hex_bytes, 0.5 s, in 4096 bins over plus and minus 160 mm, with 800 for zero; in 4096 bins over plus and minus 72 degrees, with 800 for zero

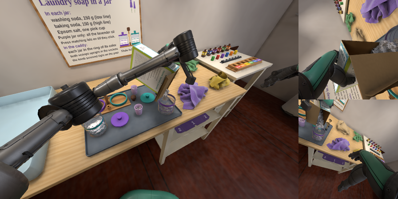R 407 215 234, -1 100 0, -21 0 98, 96, tips 15 -12 123, 21 106 124, 4 106 125, -13 107 122, -28 104 102. L 31 229 468, -69 57 45, -58 -6 -81, 49, tips 15 -13 125, 21 -77 125, 5 -77 125, -12 -76 122, -27 -75 109. Base. Head 3 37. Camera 497, -1 70 72, 100 1 0

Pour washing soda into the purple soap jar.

8008008008008008000008008008008008008008008008008008008008008008008557FF77C800800800A678008008008008008008008008008008008008008008007FE7FB800800800
